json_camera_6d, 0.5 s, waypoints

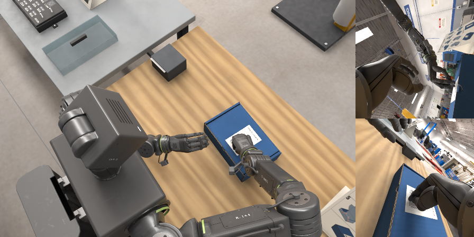R 214 105 1210, -1 26 97, -25 -94 25, 0, tips 9 39 99, 16 34 102, 4 43 105, -11 44 102, -24 46 92. L 91 83 1144, 92 -22 32, -35 -11 93, 25, tips 13 -21 104, 18 -58 105, 3 -58 105, -10 -58 102, -23 -60 92. Base. Camera 2034, -4 -44 -90
{"right": {"position": [0.214, 0.105, 1.210], "rotation": [-0.968, 0.240, -0.071, -0.250, -0.936, 0.247], "gripper": 0.000, "thumb": [0.009, 0.039, 0.099], "index": [0.016, 0.034, 0.102], "middle": [0.004, 0.043, 0.105], "ring": [-0.011, 0.044, 0.102], "little": [-0.024, 0.046, 0.092]}, "left": {"position": [0.091, 0.083, 1.144], "rotation": [0.174, 0.969, 0.175, -0.347, -0.106, 0.932], "gripper": 0.025, "thumb": [0.013, -0.021, 0.104], "index": [0.018, -0.058, 0.105], "middle": [0.003, -0.058, 0.105], "ring": [-0.010, -0.058, 0.102], "little": [-0.023, -0.060, 0.092]}, "base": [0.000, 0.000, 0.000]}

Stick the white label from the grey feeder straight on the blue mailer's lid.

{"right": {"position": [0.228, 0.161, 1.104], "rotation": [-0.968, 0.240, -0.073, -0.250, -0.936, 0.247], "gripper": 0.057, "thumb": [0.012, 0.004, 0.104], "index": [0.018, 0.074, 0.105], "middle": [0.003, 0.074, 0.105], "ring": [-0.010, 0.075, 0.102], "little": [-0.023, 0.075, 0.091]}, "left": {"position": [0.046, 0.006, 1.139], "rotation": [0.174, 0.969, 0.175, -0.347, -0.106, 0.932], "gripper": 0.057, "thumb": [0.013, -0.006, 0.104], "index": [0.018, -0.074, 0.105], "middle": [0.003, -0.074, 0.106], "ring": [-0.010, -0.075, 0.102], "little": [-0.023, -0.075, 0.091]}, "base": [0.000, 0.000, 0.001]}
